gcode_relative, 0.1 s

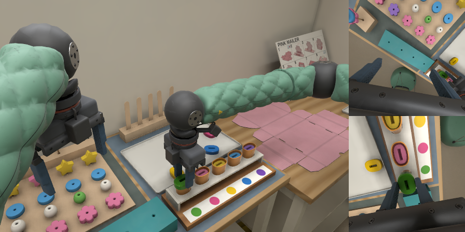R 762 -99 98, -1 0 -100, -92 38 1, 38. L 859 125 273, 0 0 -100, 0 -100 0, 110. Camera 519 323 601, 45 -71 -54, -85 -53 -1

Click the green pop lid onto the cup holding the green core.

T1 G91 G1 X-0.4 Y0.1 Z-0.2 A0.0 B0.1 C0.0 S53.6
